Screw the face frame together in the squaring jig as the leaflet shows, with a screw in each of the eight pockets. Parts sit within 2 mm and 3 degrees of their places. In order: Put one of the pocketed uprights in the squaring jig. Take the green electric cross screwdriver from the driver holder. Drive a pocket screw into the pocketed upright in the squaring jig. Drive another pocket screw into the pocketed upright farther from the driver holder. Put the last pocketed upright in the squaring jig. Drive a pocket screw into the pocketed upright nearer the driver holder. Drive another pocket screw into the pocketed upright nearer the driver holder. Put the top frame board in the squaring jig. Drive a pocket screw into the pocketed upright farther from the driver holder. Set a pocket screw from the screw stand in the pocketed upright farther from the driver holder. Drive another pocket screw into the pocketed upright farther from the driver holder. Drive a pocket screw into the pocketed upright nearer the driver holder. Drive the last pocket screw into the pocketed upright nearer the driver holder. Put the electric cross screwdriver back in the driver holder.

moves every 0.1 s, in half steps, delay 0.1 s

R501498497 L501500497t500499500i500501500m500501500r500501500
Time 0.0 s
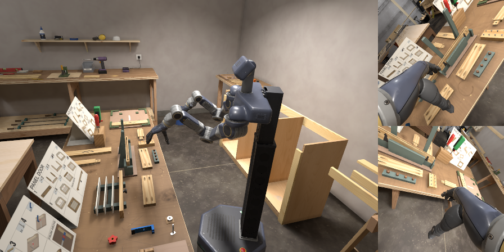C525 R485681650500600500401500517096t515488623i521606624m504606625r487607622l472604602e561677683 L454674560500600500599500483096t515512623i521394624m504394625r487393622l472396602e531671580

L500504493500498500500t500496501i500505501m500505500r500505500l500503502
L498514482500496500500t500495501i500506501r500505500
L494530464500492500500t500492501i500507501m500505500r500505500l500503502
L489548445500486500500m500505500r500505500l500504502
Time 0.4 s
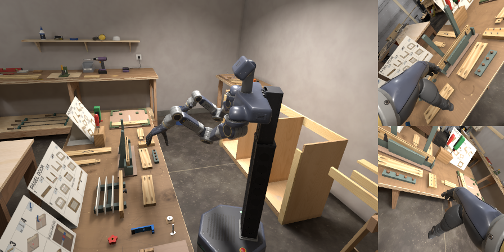C525 R485681650500600500401500517096t515488623i521606624m504606625r487607622l472604602e560677683 L454676557500600500599499485093t515507624i521400625m504398625r488398622l472398604e531672579

L483560432501482502500t500498500i500501500m500501500l500504502
L483566428501482502500t500491501i500505500m500503500r500503500
L482568426500482500500t499500500i500499500m500501500r500501500e497528473
L482568426500480500500t500493500i500503500m500503500e498524475
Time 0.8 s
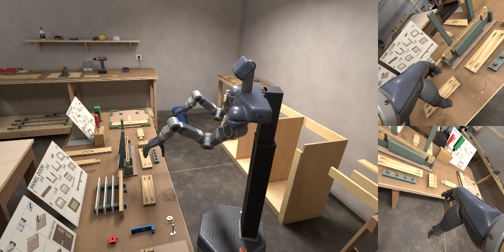C525 R485681650500600500401500517096t515488623i521606624m504606625r487607622l472604602e560677683 L450690543500600500600500498080t515499625i521406626m504402625r488403622l472402606e531679573

L484566425501480502500t500504499i500498500m500501500e497524473
L484566425501480502500
L483566428498482501500
R503498498 L483562432498482501500t500502500
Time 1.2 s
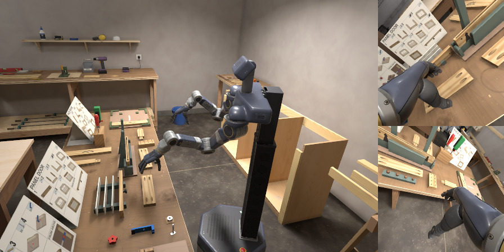C525 R485681650500600500401500517096t515488623i521606624m504606625r487607622l472604602e560677683 L446705527500600501599500513083t515502624i521404626m504404625r488403622l472403606e530684567

L488550444500486500500
L493532462500490500500
L497516481
L500506493
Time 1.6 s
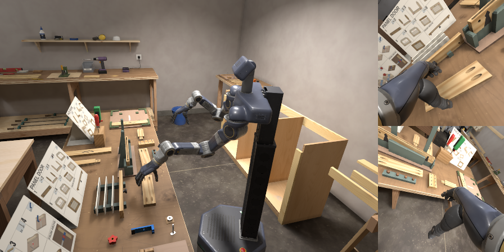C525 R485681650500600500401500517096t515488623i521606624m504606625r487607622l472604602e561677683 L443715517501600500597499523084t515503624i521403626m504404625r488403622l472403606e528687562

hold
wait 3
L502498499
L503496498
hold
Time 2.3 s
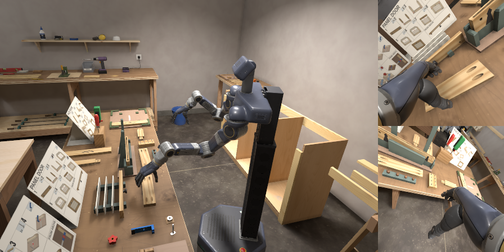C525 R485681650500600500401500517096t515488623i521606624m504606625r487607622l472604602e561677683 L443715516501600500597499523084t515503624i521403626m504404625r488403622l472403606e528687562

hold
L502502499
L501514502501498502500
L499528503e513506501
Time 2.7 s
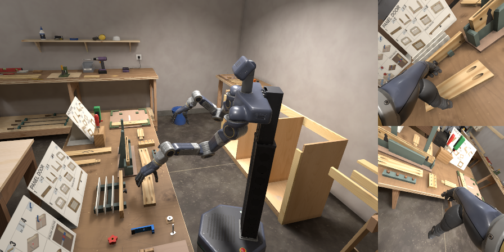C525 R485681650500600500401500517096t515488623i521606624m504606625r487607622l472604602e561677683 L443715516500600500597500523084t515503624i521403626m504404625r488403622l472403606e529687562

L499540503e515508498
L501548502e519512493
L503542501e516512492
L502532499e511510495
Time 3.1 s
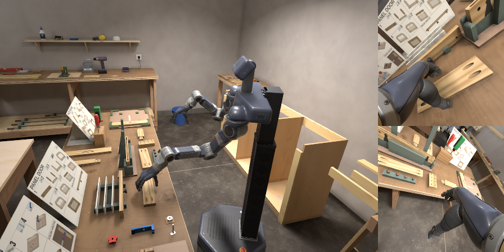C525 R485681650500600500401500517096t515488623i521606624m504606625r487607622l472604602e561677683 L443724517500600500597500523084t515503624i521403626m504404625r488403622l472403606e532689561

L502520499
L502512499
L502506499
hold
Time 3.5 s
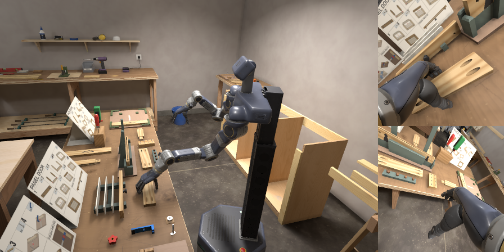C525 R485681650500600500401500517096t515488623i521606624m504606625r487607622l472604602e561677683 L443728517500600500597500523084t515503624i521403626m504404625r488403622l472403606e534691560

hold
Lt500496500i500503500m500504500r500504500l500501501
Lt500488500i500511500m500512500r500512500l501508503
Lt500488500m500512500r500512500l501510503
Lt500489500i500510500m500512500r500512500l500512502
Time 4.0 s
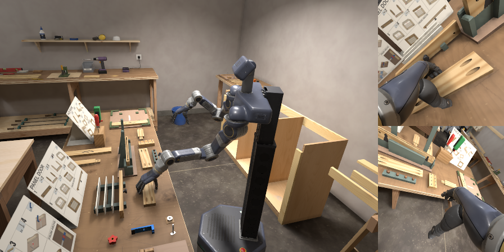C525 R485681650500600500401500517096t515488623i521606624m504606625r487607622l472604602e561677683 L443729517500600500597500523074t515498624i521408626m504409625r488408622l472406608e534691560

Lt500496500i500503500m500505500r500505500l499502500
Lt500501500i500503500m500499500r500499500l499500499
Lt500491500i500503500m500502500r500501500l500502499
Lt501473497i500511499m500507499r500503500
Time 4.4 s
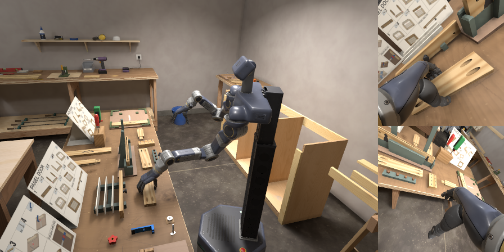C525 R485681650500600500401500517096t515488623i521606624m504606625r487607622l472604602e561677683 L443729517500600500597500523062t515493624i521416626m504416626r488416622l472415610e534691560

Lt503458490i500520497m500512497r500505500
Lt503456488i499522496m500513497r500506499
Lt503456487i499525496m500516497r500507499l500502500
Lt502457488
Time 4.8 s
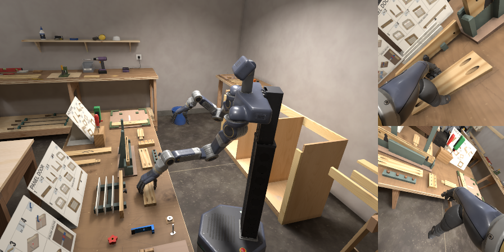C525 R485681650500600500401500517096t515488623i521606624m504606625r487607622l472604602e561677683 L443729517500600500597500523057t516489625i521416625m504416625r487416622l473419609e534691560

Lt502461490i500523497m501515498
Lt501467493i500519498m501512498r501505500
Lt500474495i500515498m501510498r501504500
L502498499t499481498i500511499m500508499r501503500
L502490499t498484498i500509499m500507499
L502478499
L501458497t499477497i500511499m500508499
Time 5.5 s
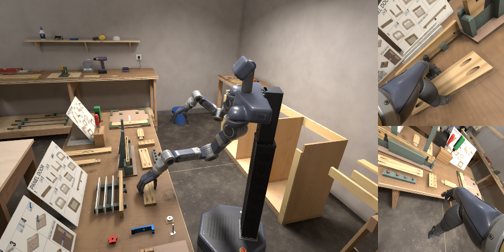C525 R485681650500600500401500517096t515488623i521606624m504606625r487607622l472604602e561677683 L443728517500600500597500523059t515491625i521417625m504417626r488417622l473421609e534691560

L502440499t501468494i500516498m501511498r500504500
L502430499t502463492i500519498m501512498r500505500
L503428498e470472516
L503426498e468468517
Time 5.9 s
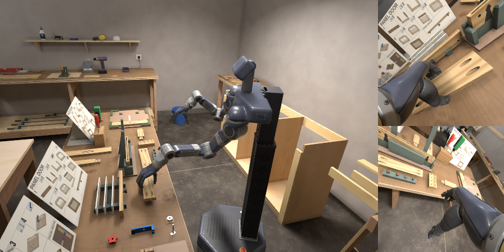C525 R485681650500600500401500517096t515488623i521606624m504606625r487607622l472604602e561677683 L443717517500600500597500523058t515490624i521417625m504417626r488416622l473421609e530688562

L502426499t501465493i499518498e466468514
L501426497t501468494i499517498e465468512
L501426497t501470494i500516498m500511498r500504499e464466511
L502430499t501472495i500514498m500510498e468466509
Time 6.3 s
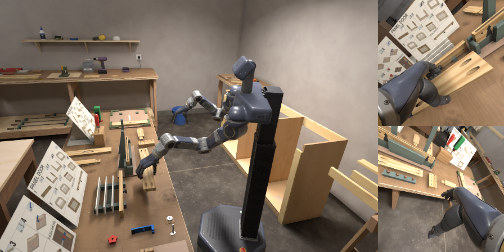C525 R485681650500600500401500517096t515488623i521606624m504606625r487607622l472604602e561677683 L443701517500600500597500524058t515490624i521417625m504417626r488417622l473421609e523681565

L502436499t500473496i500514499e471468506
L503454498t500474496i500513499m500509498e477476505
L503472498500500500500t500475496
L502486499
